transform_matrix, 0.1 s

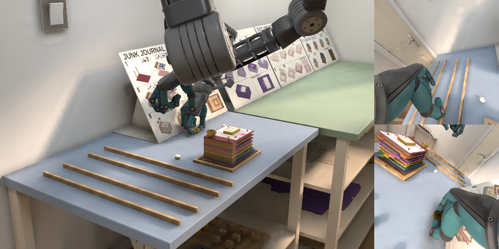R 366 -121 -3, 0 -1 -100, -27 96 0, 10, tips 17 29 106, 18 63 108, 7 43 71, -10 41 63. L 159 128 160, 1 0 -100, -50 -87 0, 21, tips 17 -21 106, 17 -72 108, 6 -44 74, -10 -40 66. Base. Camera -704 787 496, 74 -60 -32, -63 -78 0
right matrix: -0.962 -0.272 -0.002 0.366 -0.272 0.962 -0.005 -0.121 0.004 -0.004 -1.000 -0.003; gripper: 0.010; thumb: 0.017 0.029 0.106; index: 0.018 0.063 0.108; middle: 0.007 0.043 0.071; ring: -0.010 0.041 0.063
left matrix: 0.868 -0.496 0.007 0.159 -0.496 -0.868 -0.003 0.128 0.007 -0.001 -1.000 0.160; gripper: 0.021; thumb: 0.017 -0.021 0.106; index: 0.017 -0.072 0.108; middle: 0.006 -0.044 0.074; ring: -0.010 -0.040 0.066
base: 0.000 0.000 0.000

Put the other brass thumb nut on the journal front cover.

right matrix: -0.962 -0.272 -0.002 0.366 -0.272 0.962 -0.005 -0.121 0.004 -0.004 -1.000 0.005; gripper: 0.000; thumb: 0.017 0.032 0.104; index: 0.019 0.058 0.106; middle: 0.007 0.043 0.068; ring: -0.010 0.041 0.061
left gripper: 0.022; thumb: 0.017 -0.022 0.107; middle: 0.006 -0.044 0.075
